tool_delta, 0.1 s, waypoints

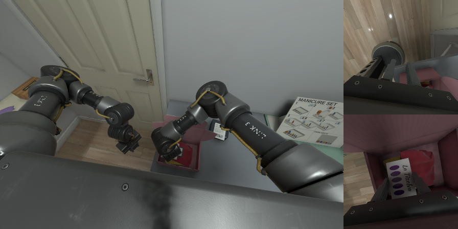R 8 685 205, 6 96 29, 98 0 -20, 61. L -209 637 205, 0 100 0, 62 0 79, 28. Base. Head 8 56. Camera 782, 0 83 56, 100 0 0

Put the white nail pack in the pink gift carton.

R492498534501509500492 L500499499500500500500 E495500
